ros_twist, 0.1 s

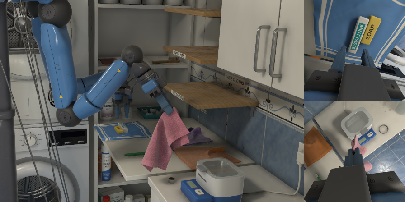R 430 -428 293, 52 -30 -80, -50 -87 0, 4. L 470 262 67, 0 0 -100, -99 -10 0, 40. Base. Camera -122 -1687 677, 35 90 -25, 94 -35 3

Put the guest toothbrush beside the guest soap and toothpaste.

right_twist: {linear: {x: 0.000, y: 0.000, z: 0.000}, angular: {x: 0.00, y: 0.00, z: 0.00}}
right_gripper: {position: 0.002}
left_twist: {linear: {x: -0.006, y: -0.109, z: 0.028}, angular: {x: 0.01, y: -0.01, z: 0.60}}
left_gripper: {position: 0.040}
cmd_vel: {linear: {x: 0.000, y: 0.000}, angular: {z: 0.00}}
